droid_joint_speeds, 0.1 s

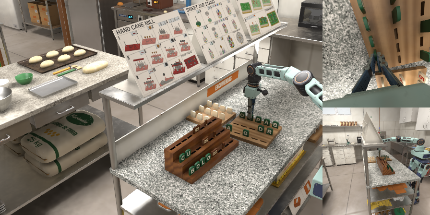R joints 46 81 52 33 -53 78 -24, 615 -385 62, 0 0 -100, -6 100 0, 8. Torso joints 435. Base. Camera -120 1228 1046, 58 -66 -48, -76 -65 -4

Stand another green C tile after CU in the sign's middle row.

[0.02, -0.07, 0.00, 0.04, 0.02, 0.04, 0.01, 1.00, 0.000, 0.000, 0.000, 0.00]
